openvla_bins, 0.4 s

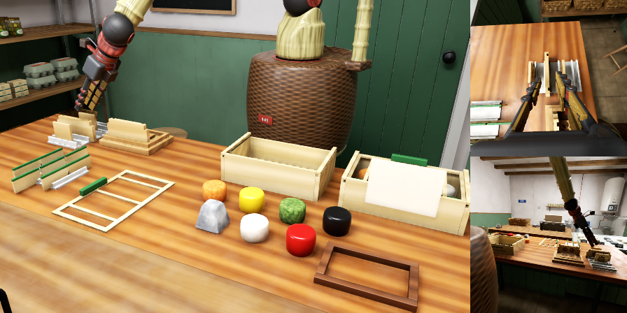R -459 -164 1210, -53 63 57, 44 -37 82, 34. Base. Camera 472, 0 -91 -41

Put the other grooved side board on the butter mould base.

97 130 142 128 128 130 66 128 128 128
